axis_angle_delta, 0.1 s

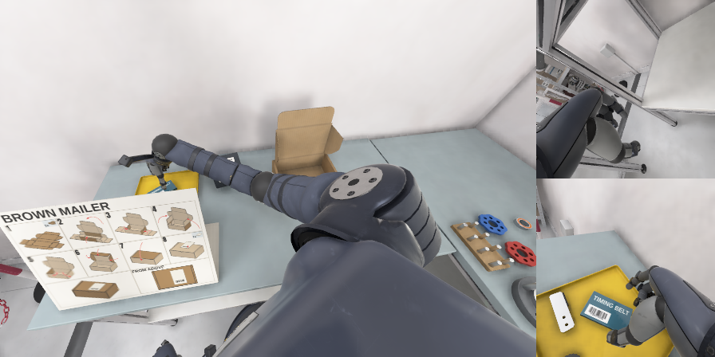R 695 -134 927, 3 26 -97, 99 -11 0, 52, tips 15 1 125, 15 92 125, 6 43 74, -10 40 66, -21 39 59. L 307 193 606, 17 17 -97, -98 0 -17, 27, tips 15 -17 125, 15 -75 125, 6 -43 75, -10 -41 66, -22 -39 60. Base. Head -50 51. Camera 99 -59 1466, 41 -49 -77, -77 -64 0

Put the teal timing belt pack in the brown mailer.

right position: 0.0 0.3 -1.2; gripper: 5.2; thumb: 0.0 0.0 0.0; index: 0.0 0.0 0.0; middle: 0.0 0.0 0.0; ring: 0.0 0.0 -0.1; little: 0.0 0.0 0.1
left position: 0.0 0.0 0.0; gripper: 2.7; thumb: -0.1 0.0 -0.1; index: 0.0 0.0 0.0; middle: 0.0 0.0 0.0; ring: 0.0 0.0 0.0; little: 0.0 0.0 0.0
base: 0.0 0.0 0.0
